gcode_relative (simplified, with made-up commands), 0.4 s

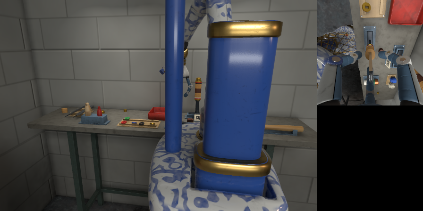R 403 170 185, 2 0 -100, 86 -51 2, 45, tips 0 -30 146, 27 16 147, -26 15 147. Base. Camera -646 91 431, 94 17 -28, 17 -98 -1

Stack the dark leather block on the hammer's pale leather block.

G91 G1 X-0.1 Y-0.1 Z29.4 A-0.2 B-0.1 C9.9 S47.9
